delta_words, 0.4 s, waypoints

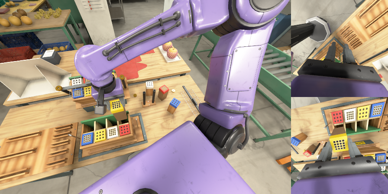R -125 363 202, 0 100 1, -96 0 -27, 51. L -462 343 -43, 0 100 0, -78 0 63, 26. Base. Head -31 57. Camera 665, 0 83 55, 100 0 0

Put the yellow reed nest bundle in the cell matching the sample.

R down 24 near 2 cw 1 close 4 L right 1 up 1 B500500500
